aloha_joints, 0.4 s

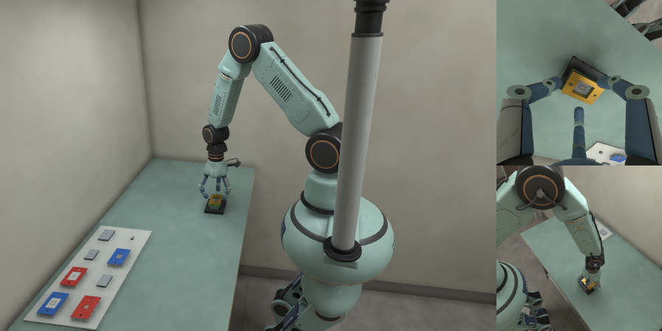R joints 19 40 117 8 20 -129, 391 -135 65, -2 3 -100, -21 98 3, 62, tips 0 -39 146, 34 19 146, -34 19 147. Torso joints 307. Base. Camera -17 833 739, 25 -85 -46, -95 -31 5
[0.327, 0.694, 2.045, 0.143, 0.343, -2.245, 0.44, 0.000, -0.039, 0.146, 0.034, 0.019, 0.146, -0.034, 0.019, 0.147, 0.307, 0.000, 0.000, 0.000]

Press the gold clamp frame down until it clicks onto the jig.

[0.319, 0.686, 2.054, 0.141, 0.342, -2.236, 0.28, 0.000, -0.027, 0.146, 0.024, 0.014, 0.146, -0.024, 0.013, 0.147, 0.307, 0.000, 0.000, 0.000]
